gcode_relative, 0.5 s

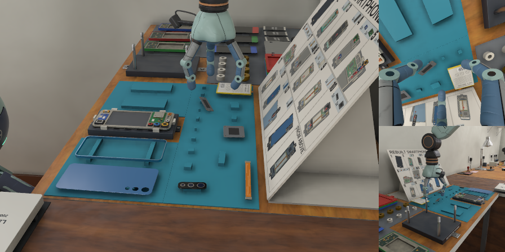R 505 101 48, 0 0 -100, 78 62 0, 87, tips 0 -52 147, 45 26 147, -45 26 147. Base. Camera 559 -768 399, -11 87 -47, 99 12 0

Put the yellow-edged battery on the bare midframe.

G91 G1 X30.9 Y43.4 Z-4.9 A0.1 B0.0 C-6.2 S87.5
